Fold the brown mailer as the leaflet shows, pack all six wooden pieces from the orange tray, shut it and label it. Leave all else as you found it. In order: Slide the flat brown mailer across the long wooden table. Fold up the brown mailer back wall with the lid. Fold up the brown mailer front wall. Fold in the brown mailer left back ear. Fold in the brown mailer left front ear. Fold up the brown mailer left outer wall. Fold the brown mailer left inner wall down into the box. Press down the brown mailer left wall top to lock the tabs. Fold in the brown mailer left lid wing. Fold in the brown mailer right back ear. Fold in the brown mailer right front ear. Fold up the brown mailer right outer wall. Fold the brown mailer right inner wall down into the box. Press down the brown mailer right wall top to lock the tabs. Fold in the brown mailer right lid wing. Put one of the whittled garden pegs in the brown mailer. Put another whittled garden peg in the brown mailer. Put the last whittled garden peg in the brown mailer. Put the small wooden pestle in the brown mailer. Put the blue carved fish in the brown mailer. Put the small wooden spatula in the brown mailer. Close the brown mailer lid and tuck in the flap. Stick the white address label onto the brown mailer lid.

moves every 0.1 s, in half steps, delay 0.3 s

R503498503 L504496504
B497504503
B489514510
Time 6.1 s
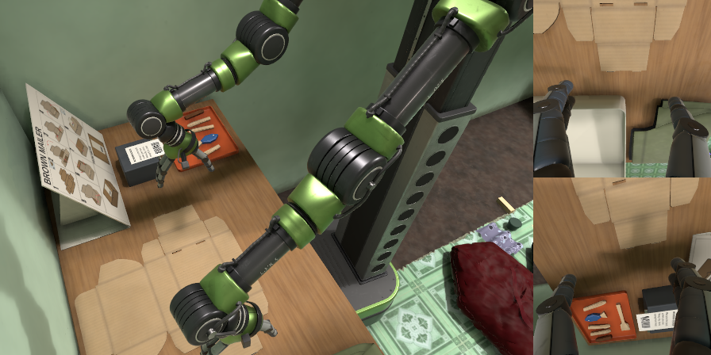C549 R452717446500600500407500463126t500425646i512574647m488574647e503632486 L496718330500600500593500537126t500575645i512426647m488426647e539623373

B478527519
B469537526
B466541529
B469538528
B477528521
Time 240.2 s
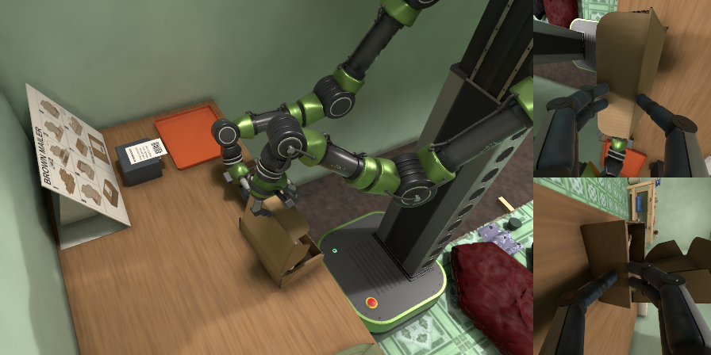C549 R503738435551533420518405473013t500484645i512515647m488515646e558689503 L517702409525596516419529449037t500528646i512474647m488474646e596682416

L547546530475500536500
Ri500484494 L545544527472500543500
L537542523470500547500
L530540517470500547500
L524540512468500548500t500499499
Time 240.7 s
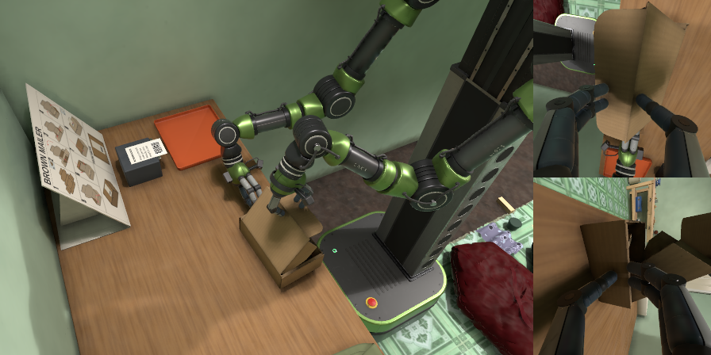C549 R503738435551533420518405473013t500484645i512515646m488515646e558689503 L526711415509599505416511447037t500528646i512473647m488474646e616692421

Rm500485495 L516538508468500548500
L508538504468500548500
L498534497476500538500i500501500
L486532491
L474526482500502500500t500500501
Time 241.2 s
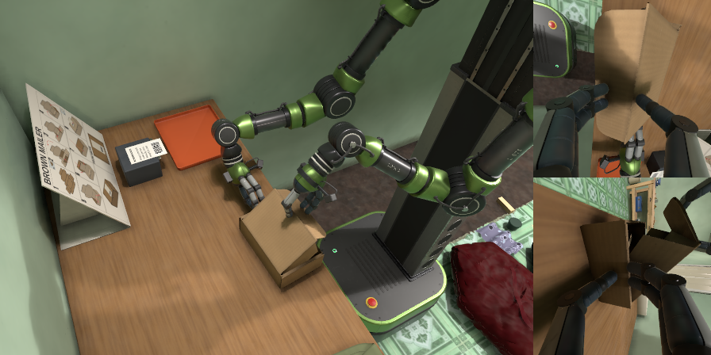C549 R503738435551533420518405473013t500484645i512515646m488515647e558689503 L531718418477596485419472448037t500527645i512473647m488473646e640698421

L466522478513500478500
L467512479517500473500
Lm500502500
R504516499m500485494 L490504493i500503499
Li500504499
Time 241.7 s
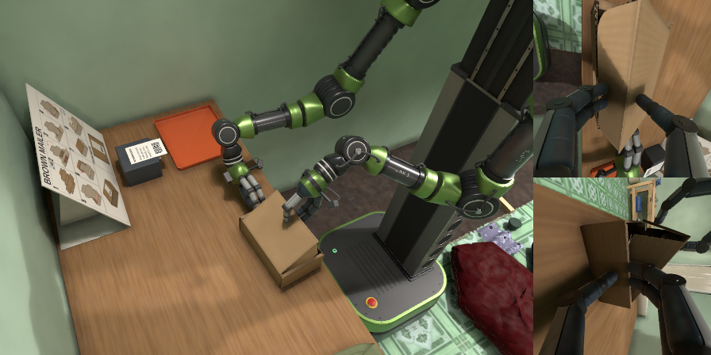C549 R503738435551533420518405473013t500484645i512515646m488515647e558689503 L527724416471594481421466449039t500528646i512472647m488472647e638698421

R504514499i500483494m500485494 Lm500504500
Li500505499m500505500
L499506498498500504500
L504516502492500513500i500506499
L510526507487500519500m500505499
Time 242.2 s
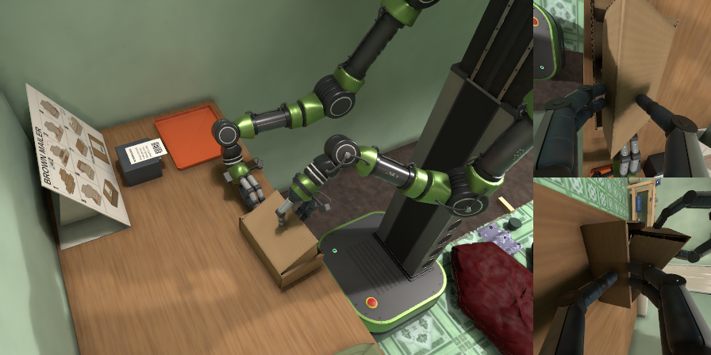C549 R503738435551533420518405473013t500484645i512515647m488515647e558689503 L526724415477596485419472448040t500528646i512471647m488471647e635698421

L518530511487500519500m500505499
L522528513i500505499m500505499
L525524517500500500500t500497499i500505499
L525524517m500505499
L523528515500500500500t500493499
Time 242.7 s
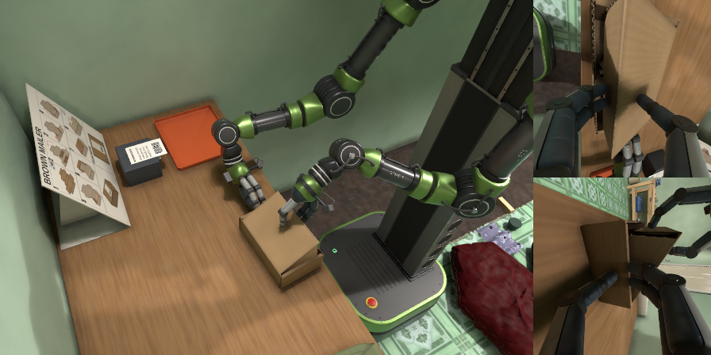C549 R503738435551533420518405473013t500484645i512515647m488515647e558689503 L528727416468593480422462450040t500530646i512473647m488473647e643698421

L520532513496502508500t500494499i500499501m500499500
L514532509493502510500t500494499i500497501m500497501
L510530507493502510500
L505526504493500510500i500498500m500498500
L504524502494500509500
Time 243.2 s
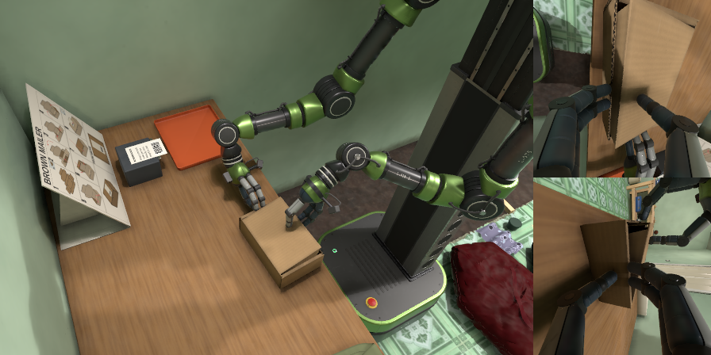C549 R503738435551532420518405473014t500484645i512515647m488515647e558689503 L532732419466592479423460451035t500528646i512476646m488476646e648699420

L503522500496500508500i500499500
L503520500498500507500
L503514500498500504500
Lt500498500
hold
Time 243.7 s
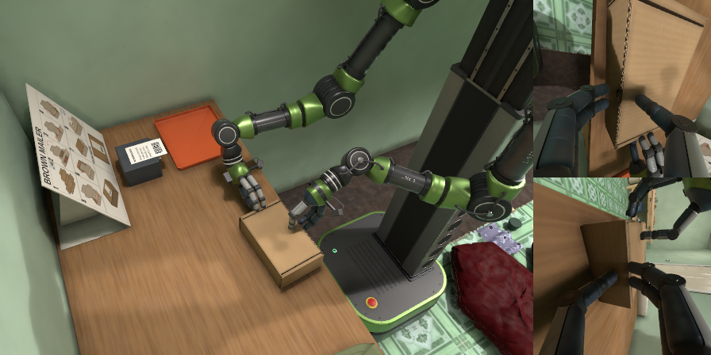C549 R503738435551533420518405473014t500484645i512515647m488515647e558689503 L533737420460588475426453453035t500527645i512474647m488474646e651699419

Ri500483493
hold
R503512500 Lt500497500
R503504500 L499500498
R503492500 L499490498
R501480504503506500500 L500476497503496498500
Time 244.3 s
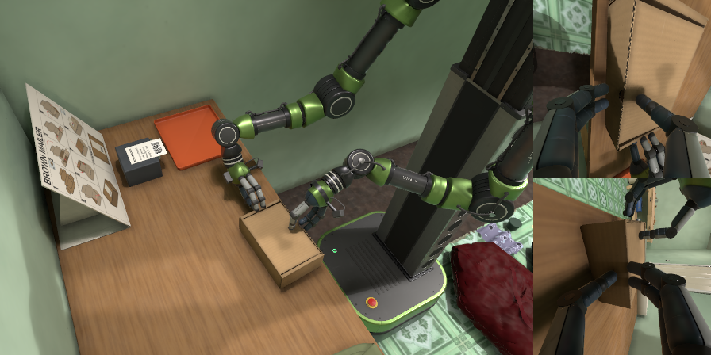C549 R503738435551533420518405473013t500484645i512515646m488515646e558689503 L533738420458587474427451453037t500528645i512474647m488474646e652699419

R497468510503514500500 L502464493506492498500t500498500
R490462520506532501500i500490496m500492497 L509454486515482497500t500501500
R479458533507552502500i500502502m500504502 L519452476526470495500t500502500
R468462544507568502500i500512505m500511504 L524450465535458494500
R459466552505578504500i500514505m500512504 L525452459541452492500
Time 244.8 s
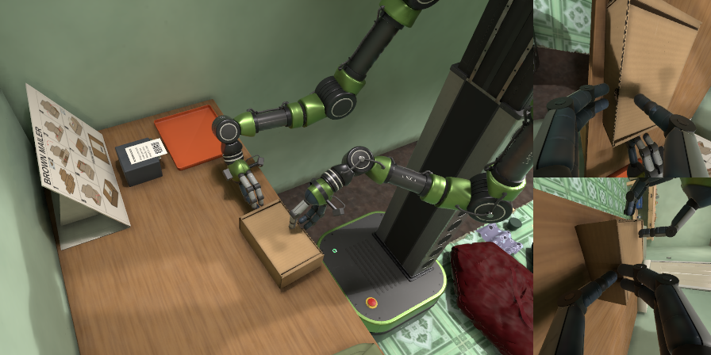C549 R502734436545534418516406470000t500484646i512500641m488501642e562691505 L533733419461588475428453449034t500525645i512474647m488474646e651699419

R443476564502578503500m500509503 L521456455544448492500t500501500
R427488576500574503500i500506502 L516462451546446491500
R413498587497568502500 L509470448547444490500
R407504593495564504500 L501478444546444488500
R406506594495564504500 L494486442546446488500
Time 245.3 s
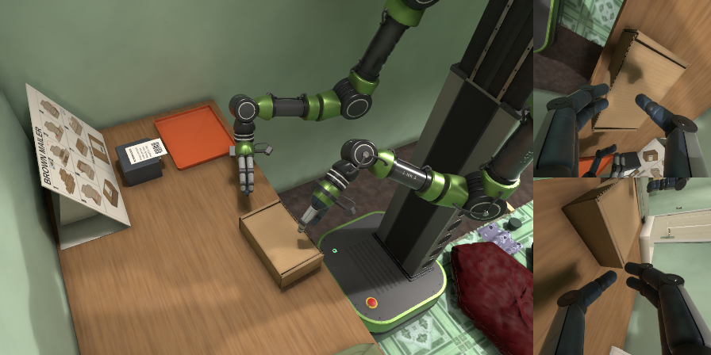C549 R492728447500538408501408462012t500484646i512513646m488514646e576696512 L538724411471595490448475418036t500527645i512474647m488474646e646699420

R406506594495562504500 L488492440544446490500
R407506593494562505500 L484496437544446490500
R406506592492560506500 L482500436547446490500
R404506593492560506500 L480500435547446490500
R403506591490558507500 L480502435547446490500
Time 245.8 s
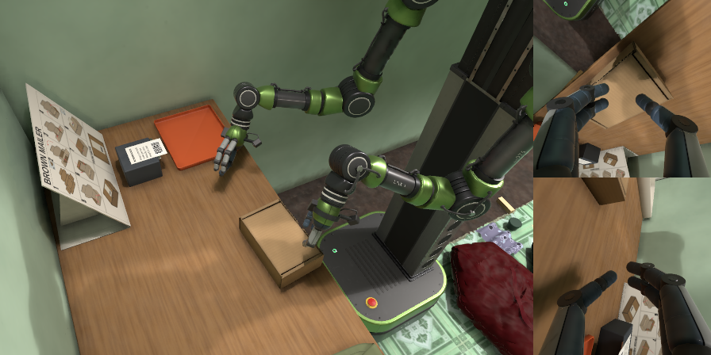C549 R472729466459535415487406468013t500484646i512515647m488515647e578697515 L536722400478597512482508402037t500528645i512474647m488474646e632697418

R404506593490558507500 L480500435544446490500
R406506592489558508500 L483502436544446490500
R402510580490556507500 L483500436546446491500
R401516561490550507500 L484502437546446491500
R421518538494536505500 L486500451537458493500
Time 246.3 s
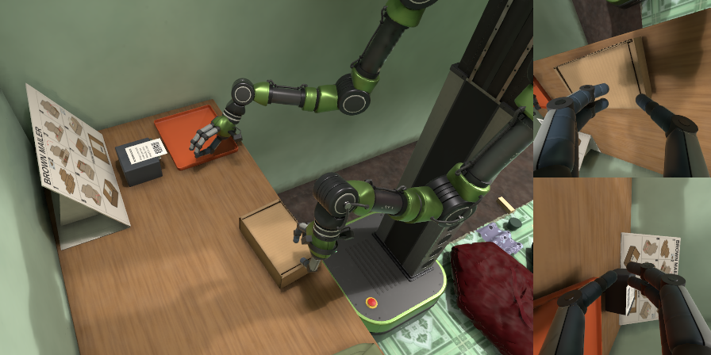C549 R451731486427527437480404482013t500484646i512515647m488515647e575696517 L531722388476591535521540411037t500528645i512474647m488474646e619693409

R453512517 L493500470
hold
L503498498
L504498499500498500500
hold
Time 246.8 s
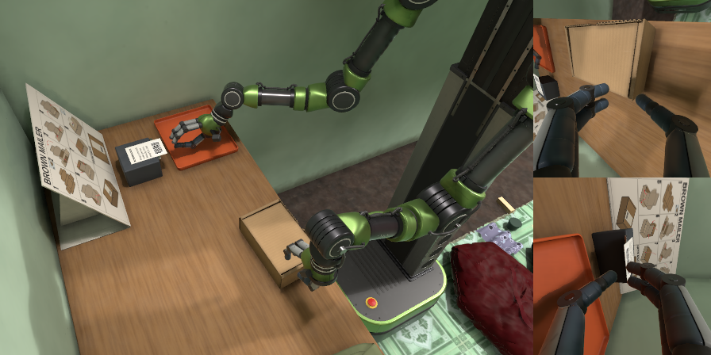C549 R437734495414522454480402491013t500484646i512515647m488515647e567694517 L528722379470583547544556430037t500528645i512474647m488474646e613689402

hold
hold
hold
hold
L502500503
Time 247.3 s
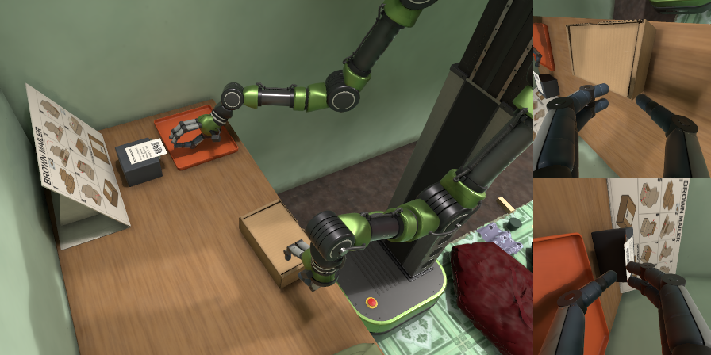C549 R437734495414522455480402491013t500484646i512515647m488515647e567694517 L528722379470583547545556430037t500528645i512474647m488474646e613689401

hold
L502500503
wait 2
R485500493
R469504488
R461504484
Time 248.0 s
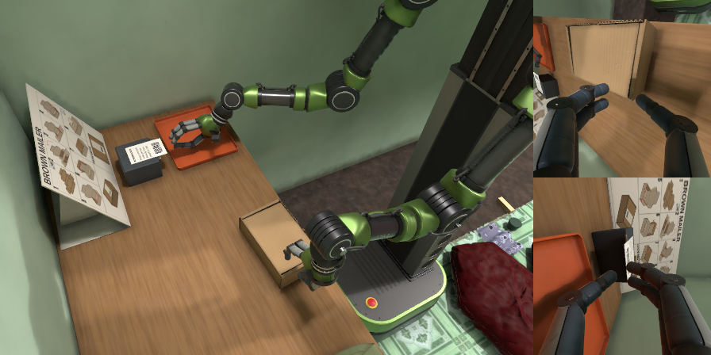C549 R437734495414522454480402491013t500484646i512515647m488515647e567694517 L528722380470583547545556430037t500528645i512474647m488474646e613689402

R463506483
R469502485
R475500486
R478498487
R480496487
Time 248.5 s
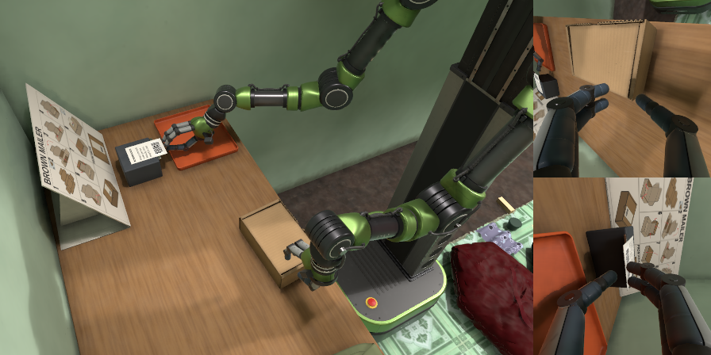C549 R430735492414522454480402491013t500484646i512515647m488515647e560691517 L528722380470583547545556430037t500528645i512474647m488474646e613689402

R486496491
R494498495
hold
hold
hold
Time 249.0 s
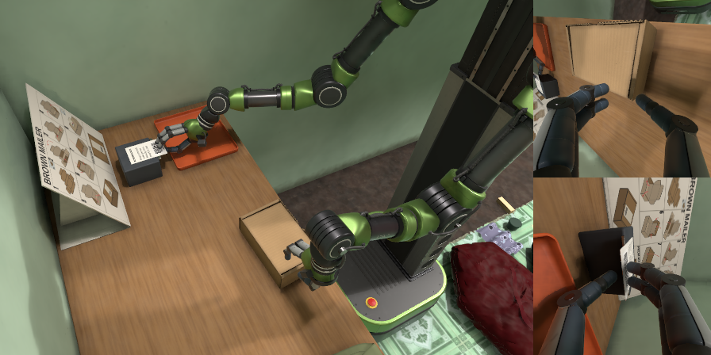C549 R426735490414522454480402491013t500484646i512515647m488515647e556689516 L528722380470583547545556430037t500528645i512474647m488474646e613689402

hold
Rt500504500i500495500m500496500
Rt500505500m500495500
Rt500505500i500494500m500495500
Rt500505500i500497500m500495500
Rt500505500i500500499m500500499
Rt500505500i500500499m500501499
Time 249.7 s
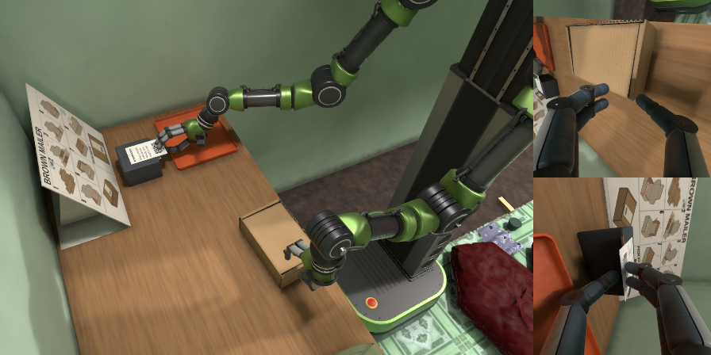C549 R426735490414522454480402491006t500488646i512511647m488511647e555689516 L528722380470583547545556430037t500528645i512474647m488474646e613689402

Rt500504498i500494498m500495498
Rt500509494i500488496m500489496
Rt500515490i500483493m500483493
Rt500516490i500483492m500484493
hold
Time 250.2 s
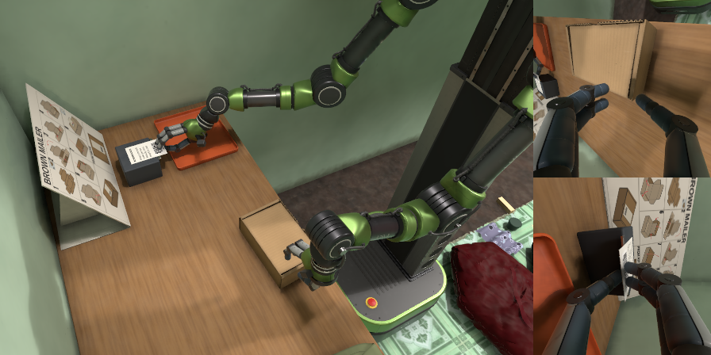C549 R425734490414522454480402491000t500495644i512509647m488510646e555689516 L528722380470583547545556430037t500528645i512474647m488474646e613689402

hold
R503490500
R502478499
R495462496
R491446494
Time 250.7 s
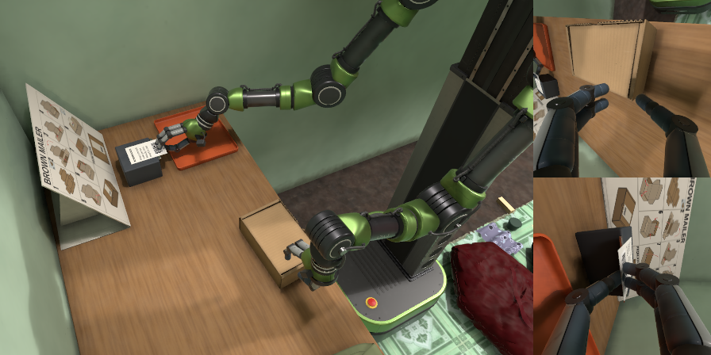C549 R425734490414522454481402491000t500495643i512508646m488508646e555689516 L529722380469583547545556430037t500528645i512474647m488474646e613689402

R486434491
R484426489t500513493m500485493
R494422485
R507420480
R537428465
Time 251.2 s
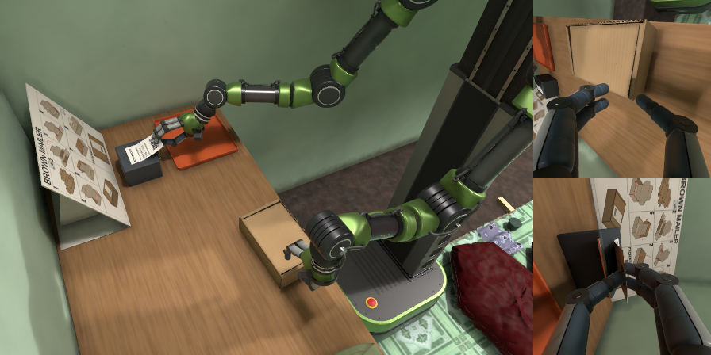C549 R423724489414522455480402491000t500496643i512507646m488508646e554688515 L529722380469583547545556430037t500528645i512474647m488474646e613689402

R566442451502498499500
R594462436502498496500
R607478426502496496500
R613490421502496496500
R615496420503494498500
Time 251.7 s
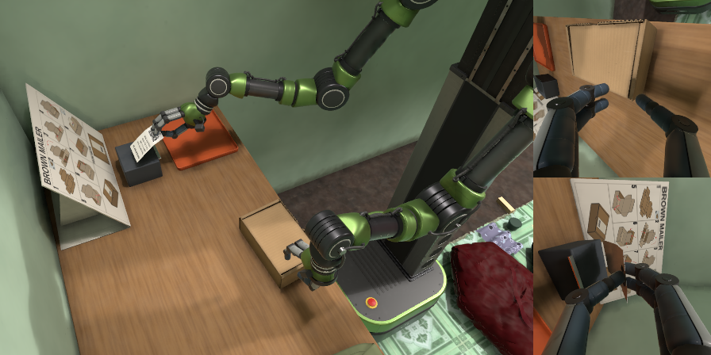C549 R430712481414523454479403490000t500496643i512507646m488508646e561691513 L528722380470583547545556430037t500528645i512474647m488474646e613689402

R615496420503494498500
R615496420502494496500
R615496420
R615496420500496497500
R614496419502496499500
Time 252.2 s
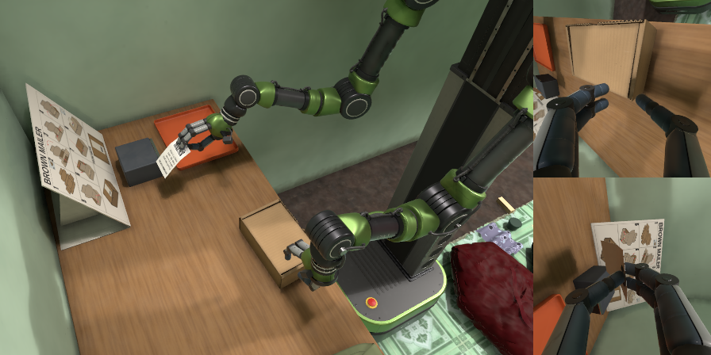C549 R453710465416527452477404487000t500496643i512507646m488508646e578696511 L529722380470583547545556430037t500528645i512474647m488474646e613689402

R615496420502496499500
R615498420500496500500
R615498420497496502500
R615498420t500512494i500484492m500484492
R615498420496496505500
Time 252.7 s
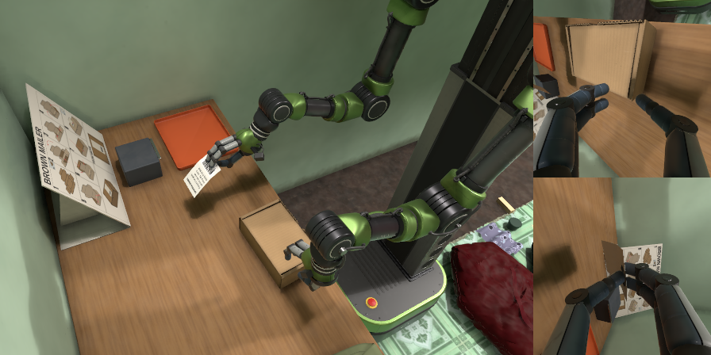C549 R476710448418529451475404485000t500496643i512507646m488508646e591698513 L529722380470583547545556430037t500528645i512474647m488474646e613689402

R615498420
R615498420496498505500
R615498420495498504500
R613500421495498504500
R607510433
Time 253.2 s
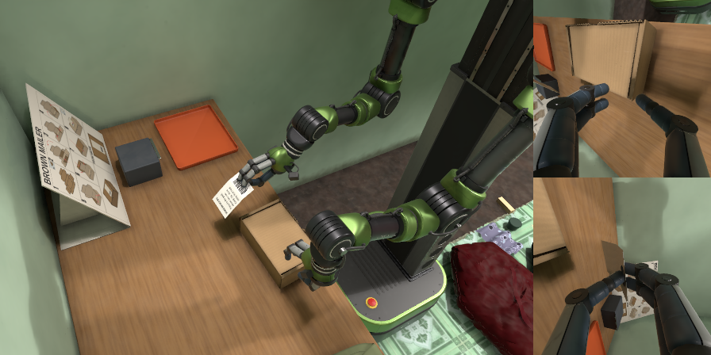C549 R499710431418526449478403487000t500496643i512507646m488508646e599699518 L529722380469583547545556430037t500528645i512474647m488474646e613689402

R596524449498496504500
R574540475
R552550496
R528540507
hold
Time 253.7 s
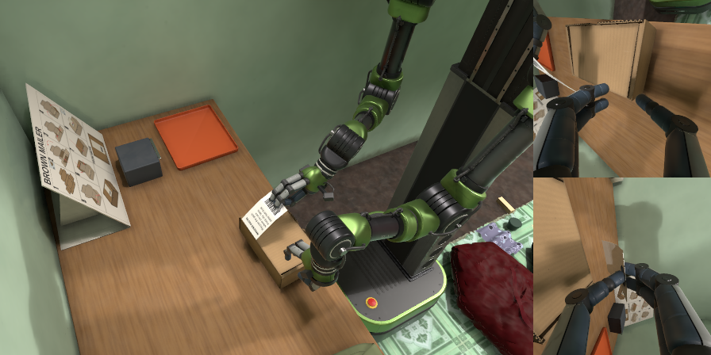C549 R519713418418522448481403489000t500496643i512507646m488508646e600699521 L529722380469583547545556430037t500528645i512474647m488474646e613689402

hold
hold
hold
hold
R501508502 L487500522
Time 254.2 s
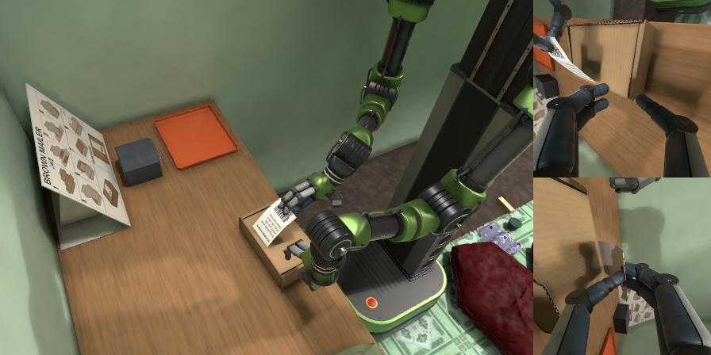C549 R522718418418522447481402489000t500496643i512507646m488508646e601698524 L529722380469583547545556430037t500528645i512474647m488474646e613689402

R504516502 L470500544
R505524504 L456502562
R509524506t500511495i500484492 L451502568500502500500
R512524509 L451504568
R514524509 L451502568
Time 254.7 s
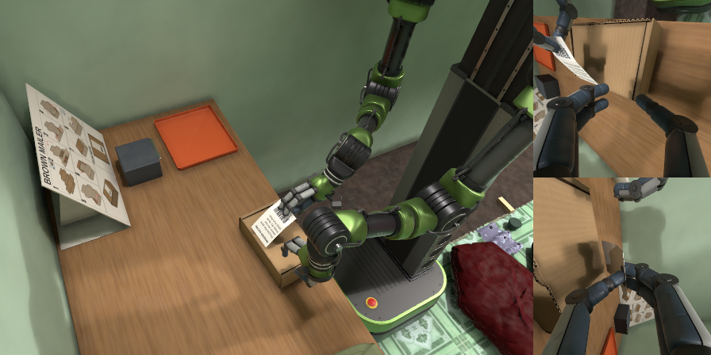C549 R522720418418522447481402489000t500496643i512507646m488508646e601698524 L525723385469583547545556430037t500528645i512474647m488474646e611689403

R514524509 L453504567
R513522508 L453504567
R509516506 L456506565
R505508504 L459510562
L464514559
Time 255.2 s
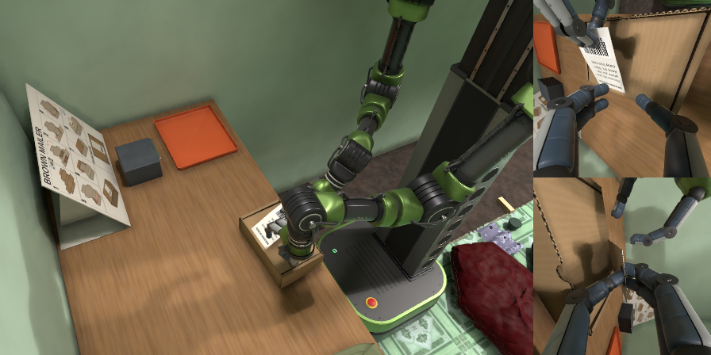C549 R525725420418522447481402489000t500495643i512507646m488507646e602698526 L515724398470583547544556430037t500528645i512474647m488474646e605687407

L468518554
L477524539
L487526522
L497524510
L501522502
